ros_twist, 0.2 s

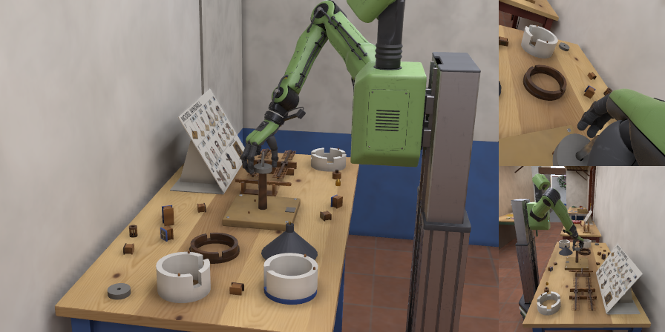R 399 -218 963, -5 6 -100, 73 68 1, 73, tips 15 3 124, 24 91 126, 6 90 125, -10 40 66. Base. Camera 99 1660 1643, 17 -93 -34, -98 -18 0

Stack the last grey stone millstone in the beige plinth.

twist: {linear: {x: 0.011, y: 0.008, z: 0.030}, angular: {x: 0.00, y: 0.00, z: 0.04}}
gripper: {position: 0.073}
thumb: {thumb_x: 0.000, thumb_y: 0.000, thumb_z: 0.000}
index: {index_x: 0.000, index_y: 0.000, index_z: 0.000}
middle: {middle_x: 0.000, middle_y: 0.000, middle_z: 0.000}
ring: {ring_x: 0.000, ring_y: 0.000, ring_z: 0.000}
cmd_vel: {linear: {x: 0.000, y: 0.000}, angular: {z: 0.00}}
